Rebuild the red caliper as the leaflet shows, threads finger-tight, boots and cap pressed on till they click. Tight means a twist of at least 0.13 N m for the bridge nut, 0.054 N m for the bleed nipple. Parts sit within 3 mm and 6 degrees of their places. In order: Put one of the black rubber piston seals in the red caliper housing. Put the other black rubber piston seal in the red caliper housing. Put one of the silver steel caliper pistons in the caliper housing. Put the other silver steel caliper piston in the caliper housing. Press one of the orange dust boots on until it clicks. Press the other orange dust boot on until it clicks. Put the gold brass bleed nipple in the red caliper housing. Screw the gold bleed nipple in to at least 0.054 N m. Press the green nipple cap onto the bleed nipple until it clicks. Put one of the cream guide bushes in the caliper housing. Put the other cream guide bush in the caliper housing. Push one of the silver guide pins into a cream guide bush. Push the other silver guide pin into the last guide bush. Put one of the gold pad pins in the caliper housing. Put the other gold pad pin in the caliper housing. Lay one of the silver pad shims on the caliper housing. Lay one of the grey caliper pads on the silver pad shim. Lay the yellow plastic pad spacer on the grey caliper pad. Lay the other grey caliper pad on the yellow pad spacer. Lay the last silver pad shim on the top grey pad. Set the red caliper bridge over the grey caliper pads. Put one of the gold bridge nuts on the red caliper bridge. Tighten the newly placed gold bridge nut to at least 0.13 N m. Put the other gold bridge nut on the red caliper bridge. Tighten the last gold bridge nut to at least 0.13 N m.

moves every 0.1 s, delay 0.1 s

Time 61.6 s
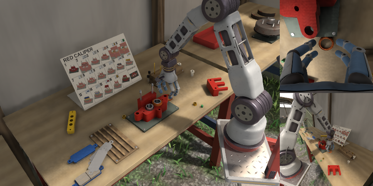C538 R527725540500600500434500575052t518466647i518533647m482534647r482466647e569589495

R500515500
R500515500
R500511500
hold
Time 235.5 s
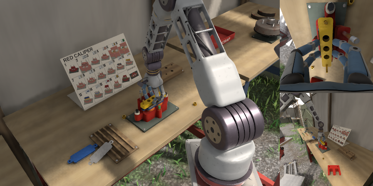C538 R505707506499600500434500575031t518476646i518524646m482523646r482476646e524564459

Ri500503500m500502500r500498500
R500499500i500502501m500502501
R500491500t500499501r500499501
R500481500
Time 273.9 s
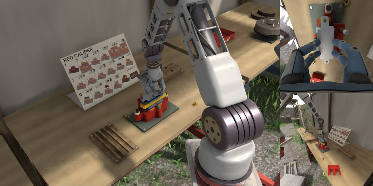C538 R506698507500600501435500576029t518478646i518523646m482523646r482475647e526559454

R500507499
R500505500
hold
R500500500
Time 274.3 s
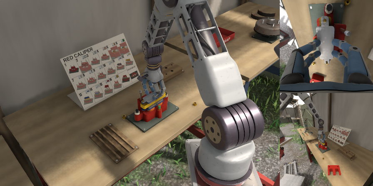C538 R506700507500600500435500576029t518478646i518523646m482523646r482475647e526560456

hold
Rt500516494m500476490
Rt500510496i500483494m500483494r500519494
Rt500500499i500496498m500496498r500506498
Rt500493500i500506500m500506500r500496500
Rt500492500i500508500m500508500r500494500
Ri500509501m500509501r500494500
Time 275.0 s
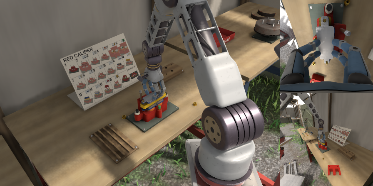C538 R506700507500600500435500576030t518477646i518523646m482523646r482475646e526560456

Ri500505500m500504500r500496500
Rm500501500r500499500
R500499500
R500491500
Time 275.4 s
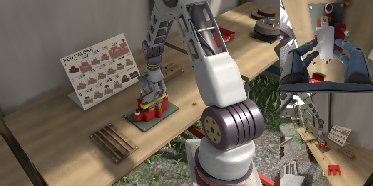C538 R506700507500600500435500576045t518470646i518531646m482530646r482470646e526560455

R501481501500502500500t500497500i500502500m500503500r500498500
R509475505500512500500t500494500i500506500m500506500r500494500
R519475511500523500500t500491500i500509500m500509500r500491500
R529484517499534500500t500489500i500511500m500511500r500489500
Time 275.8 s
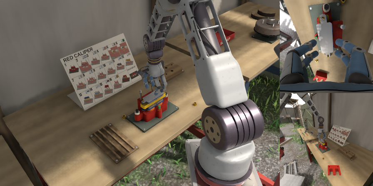C538 R509691509500600500445500583052t518466646i518534646m482534646r482467646e528556452

R535496520499542500500t500489500i500512500m500512500r500488500
R537505522500546500500t500489500i500512500m500512500r500488500
R538508521500547500500t500489500i500512500m500512500r500488500
R538511522500546500500t500489500i500512500m500512500r500488500
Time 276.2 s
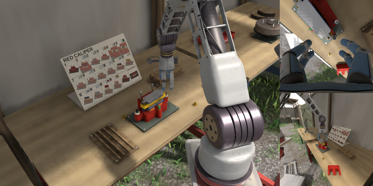C538 R524690517500600500504500600079t518452646i518547646m482547647r482453647e537556455

R538512522500546500500t500489500i500512500m500512500r500488500
R537513522500546500500t500489500i500512500m500512500r500488500
R537513521500546500500t500488500i500512500m500512500r500488500
R538514521500546499500t500490500i500509500m500509500r500491500
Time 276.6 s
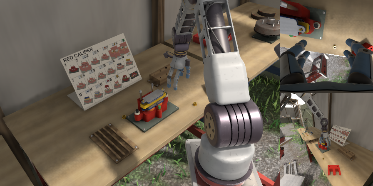C538 R538695524499600499560501580104t518440646i518560647m482560647r482440647e546561462

R538514522500546499500t500495500
R537515522501547500500r500498500
R537515521501547500500
R537515521500546500500
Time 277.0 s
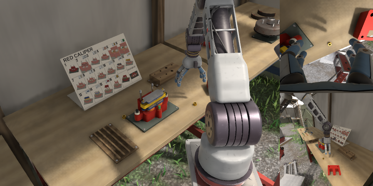C538 R557702534499600500599501514122t518431646i518569646m482569647r482431647e555569468

R538515522500546500500
R538515522500546499500
R537514521500546499500
R537514521500546500500
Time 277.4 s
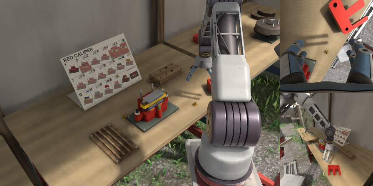C538 R574708543500600499585500448122t518431646i518569646m482569647r482431647e564578474

R537514521501546500500
R534514520501542500500
R529513517500537500500
R522511513500528500500
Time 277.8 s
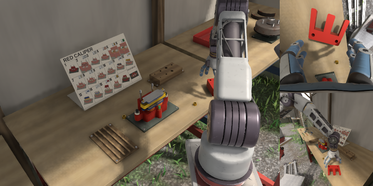C538 R589714551499600500536500407122t518431646i518569646m482569647r482431647e574589479

R514509508500518499500
R507505504500508499500
hold
hold
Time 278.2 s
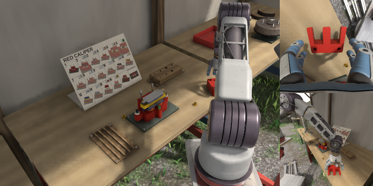C538 R595717554500600499514500401122t518431646i518569646m482569647r482431647e577596481

hold
R500507499
R500513498
R500515498500501500500
R500512499
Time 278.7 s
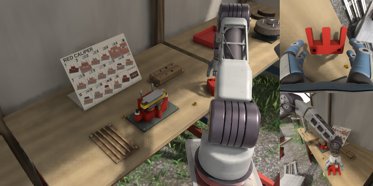C538 R594720553500600500514500401122t518431646i518569646m482569647r482431647e578598481

R500507500
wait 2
Rt500505500i500496500m500497500r500503500
Rt500508500i500493500m500494500r500507500
Rt500511500i500490500m500491500r500510500
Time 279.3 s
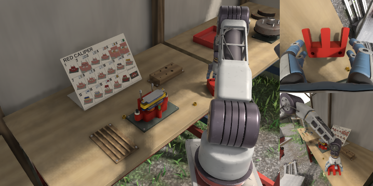C538 R594723553500600500513500401120t518432646i518568647m482568647r482432647e578600482

Rt500509500i500489500m500490500r500510500
Rt500500501i500489500m500489500r500510500
Rt500502502i500489502m500490502r500510502
R500500500t500520502i500465500m500466500r500535500
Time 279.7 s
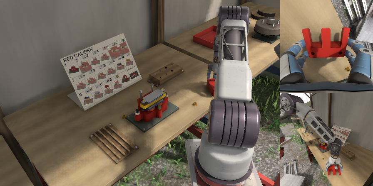C538 R594723553500600500513500401105t518439647i518559646m482560646r482440646e578600482

Rt500539499i500444492m500444493r500558492
Rt500544496i500437486m500437487r500566486
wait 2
Ri500437486
hold
R500495500500499500500
R498486499500496500500
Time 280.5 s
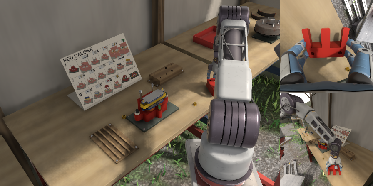C538 R594723553500600500513500401101t518441647i518558647m482558647r482441647e578600482

R492478497501487500500
R483477493500473500500
R476479489500462500500
R473481487500456500500
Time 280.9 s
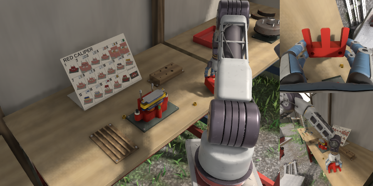C538 R591716551500600500534500406101t518441647i518558647m482558647r482441647e575593480

R472482487500454500500
R471483487500453500500
R471483487500453500500
R472483486500453500500
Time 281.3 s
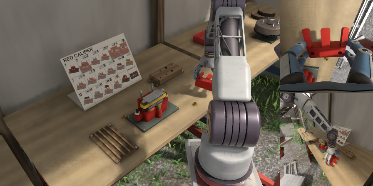C538 R578709546500600501585500448101t518441647i518558647m482558647r482441647e568583477

R472483486499453500500
R471483486499453500500
R471484487500453500500
R471484487500453500500
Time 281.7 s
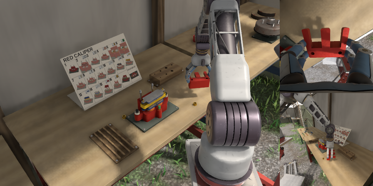C538 R566703541500600500599500516101t518441647i518558647m482558647r482441647e561574472

R471484487500453500500
R471483486500453500500
R472483486500453500500
R472483486499453500500
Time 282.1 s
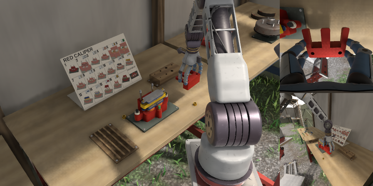C538 R553696536500600501565499576101t518441647i518558647m482558647r482441647e554567467

R472484487499453500500
R471483487500453500500
R471484486500453500500
R471484487500453500500
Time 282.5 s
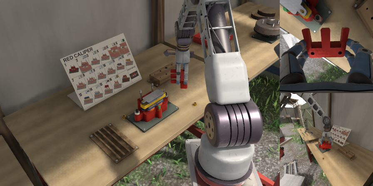C538 R541690530500600500500500600101t518441647i518558647m482558647r482441647e547561462

R472485486500453500500
R472485486500453500500
R471486486500453499500
R471488487500453499500
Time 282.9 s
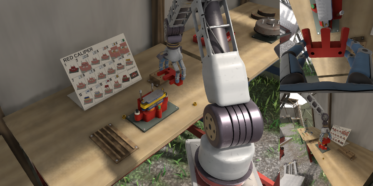C538 R528684525500600500435500576101t518441647i518558647m482558647r482441647e541556456

R471489487500453500500
R472490487500453500500
R471492486500453500500
R471495486500453500500
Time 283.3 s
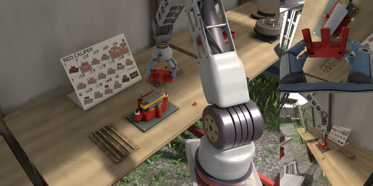C538 R515679520500600500401500516101t518441647i518558647m482558647r482441647e535553452

R473497487500455500500
R475499488500459500500
R480504491500468500500
R487510494500479500500
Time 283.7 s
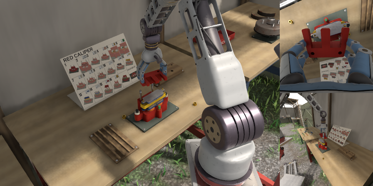C538 R503678514500600500413500451101t518441647i518558647m482558647r482441647e529553449

R494510497500489500500
hold
hold
hold
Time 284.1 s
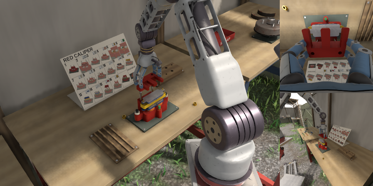C538 R500682513500600500425500434101t518441647i518558647m482558647r482441647e526554450

hold
R500501500
R500503500
R500504500
R501503500
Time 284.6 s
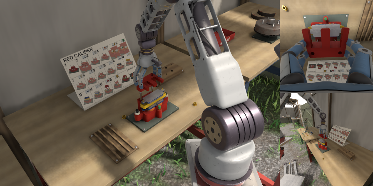C538 R500683513500600500424500435101t518441647i518558647m482558647r482441647e526555450

R501503500
R500503500
hold
Rt500541497r500566486
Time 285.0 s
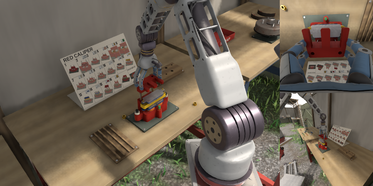C538 R500685513500600500424500435101t518441647i518558647m482558647r482441647e526556451

hold
hold
R500502500t500543496m500437486r500565485
R500509500
R500514500
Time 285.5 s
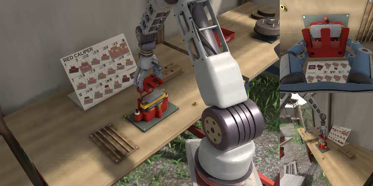C538 R500686513500600500424500435101t518441647i518558647m482558647r482441647e526556451

R500515500
R500515499
R500516500
R500514500
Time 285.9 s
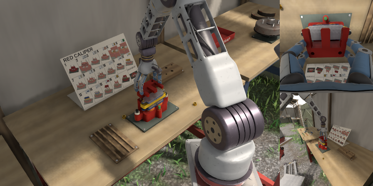C538 R500693513500600500424500435101t518441647i518558647m482558647r482441647e524560455

R501512500
R500507500
R500503500
hold
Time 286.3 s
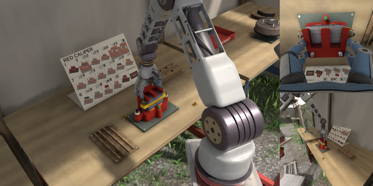C538 R500699513500600500424500435101t518441647i518558647m482558647r482441647e523563457

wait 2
R500500500t500522501i500466499m500466499r500535499
Rt500499500i500500501m500500501r500500501
Ri500501500m500501500r500499500
hold
Rt500500501i500499500m500499500r500501500
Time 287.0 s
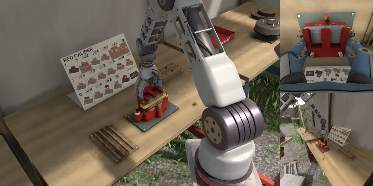C538 R500699513500600500424500435105t518439647i518560647m482560647r482439647e523563457

Rt500499500i500500501m500500501r500500501
Rt500496499i500504500m500504500r500496500
Rt500495499i500505500m500506500r500494500
Rt500497499
Ri500502500m500502500r500498500
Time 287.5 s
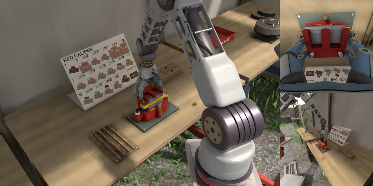C538 R500699513500600500424500435114t518434647i518564647m482565647r482434647e523563457

R500494500t500501500m500499500r500501500
R500485500r500502500
R499473499m500499499
R496463499
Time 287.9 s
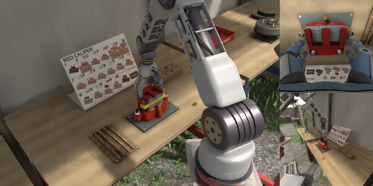C538 R500695513500600500424500435115t518435647i518565647m482565647r482434647e524561456

R486458497500502500500t500504500i500497500m500499500r500502500
R471459494500504500500t500507500i500494500m500495500r500505500
R456469490500505500500t500510500i500491500m500492500r500508500
R446485488500506500500t500509500i500489500m500489500r500510500
